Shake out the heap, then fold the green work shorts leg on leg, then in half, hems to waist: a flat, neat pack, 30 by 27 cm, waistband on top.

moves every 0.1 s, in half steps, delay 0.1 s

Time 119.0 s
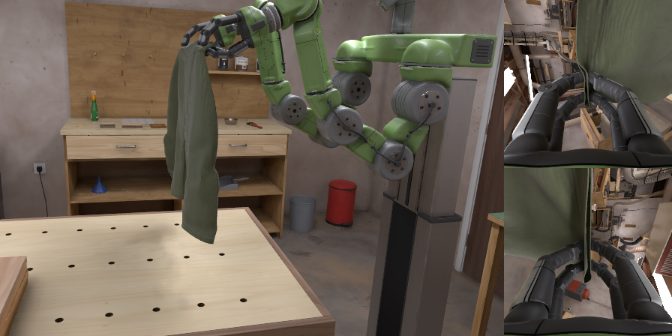C515 R451499594412540475461408489000t518491647i518507648m482506648r482491647e532546620 L473499517412541475539591511000t520504647i518490647m482492647r482508648e559544538

hold
hold
hold
hold
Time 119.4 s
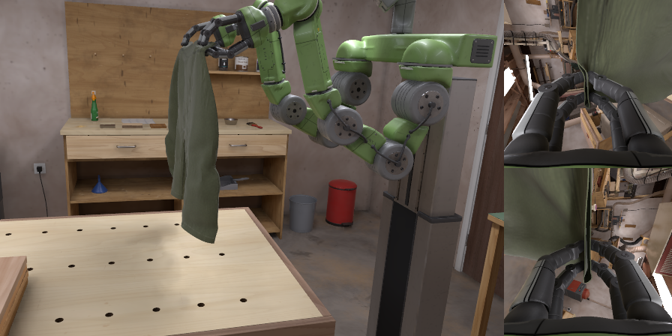C515 R451499594412540475461408489000t518491647i518507648m482506648r482491647e532546620 L473499517412541475539591511000t520504647i518490647m482492647r482508648e559544538

hold
hold
hold
hold
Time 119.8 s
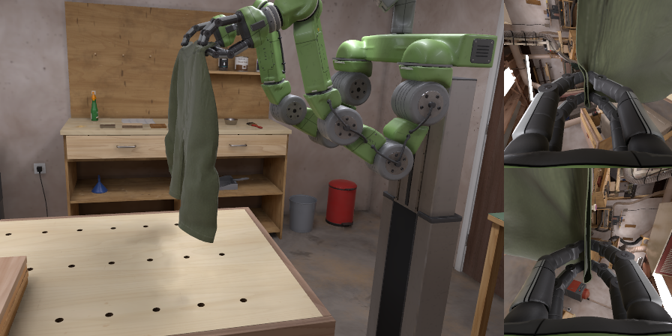C515 R451499594412540475461408489000t518491647i518507648m482506648r482491647e532546620 L473499517412541475539591511000t520504647i518490647m482492647r482508648e559544538

hold
hold
hold
hold
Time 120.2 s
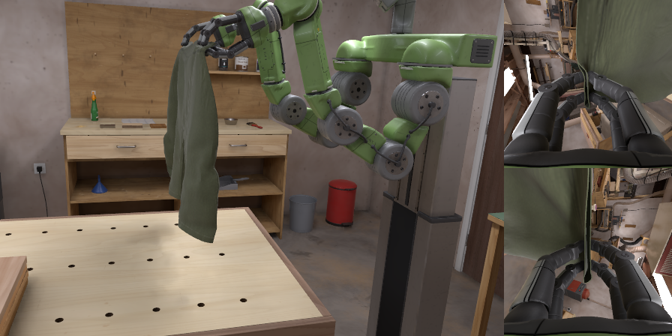C515 R451499594412540475461408489000t518491647i518507648m482506648r482491647e532546620 L473499517412541475539591511000t520504647i518490647m482492647r482508648e559544538

hold
hold
hold
hold
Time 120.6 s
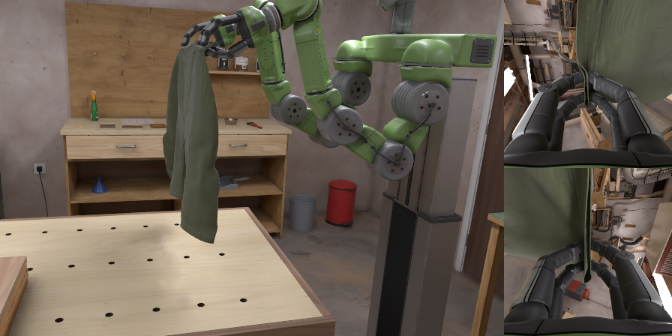C515 R451499594412540475461408489000t518491647i518507648m482506648r482491647e532546620 L473499517412541475539591511000t520504647i518490647m482492647r482508648e559544538

hold
hold
hold
hold
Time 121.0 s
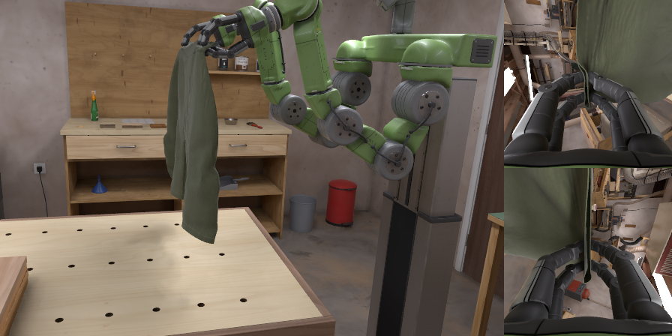C515 R451499594412540475461408489000t518491647i518507648m482506648r482491647e532546620 L473499517412541475539591511000t520504647i518490647m482492647r482508648e559544538

hold
hold
hold
hold
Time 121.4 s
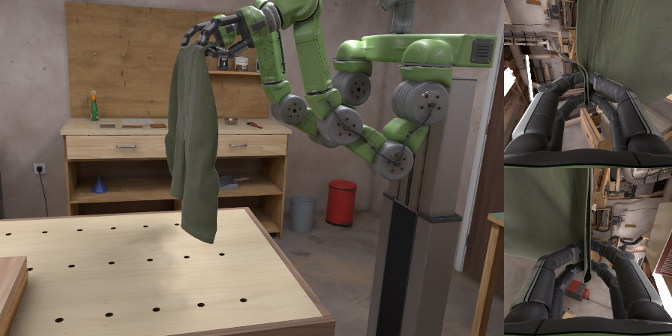C515 R451499594412540475461408489000t518491647i518507648m482506648r482491647e532546620 L473499517412541475539591511000t520504647i518490647m482492647r482508648e559544538

hold
hold
R539562512502500496500 L539562509500500494500
R576628522503500489500 L577628520502500490500
